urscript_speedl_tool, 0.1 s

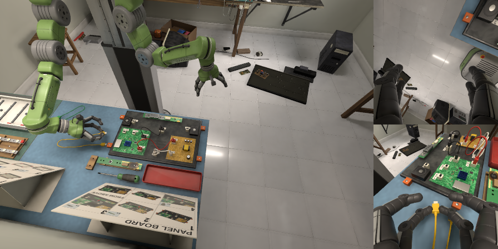R -416 760 460, 72 65 25, 33 0 -95, 44, tips 18 -30 130, 18 30 131, -18 13 145, -18 -14 145. L 129 649 660, 23 96 14, -95 25 -20, 126, tips 18 74 147, 18 -74 147, -18 -74 147, -18 74 147. Base. Camera 825, 1 83 55, 100 -1 0

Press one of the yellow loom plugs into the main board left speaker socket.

speedl(in_tool([0.148, 0.026, 0.000, 0.43, -0.68, -0.47]), a=5) # right
rq_move(166) # right
set_thumb([0.000, 0.000, 0.000]) # right
set_index([0.000, 0.000, 0.000]) # right
set_middle([0.000, 0.000, 0.000]) # right
set_ring([0.000, 0.000, 0.000]) # right
speedl(in_tool([0.000, 0.000, 0.000, 0.00, 0.00, 0.00]), a=5) # left
rq_move(0) # left
set_thumb([0.000, 0.000, 0.000]) # left
set_index([0.000, 0.000, 0.000]) # left
set_middle([0.000, 0.000, 0.000]) # left
set_ring([0.000, 0.000, 0.000]) # left
set_base([0.000, 0.000, 0.00])
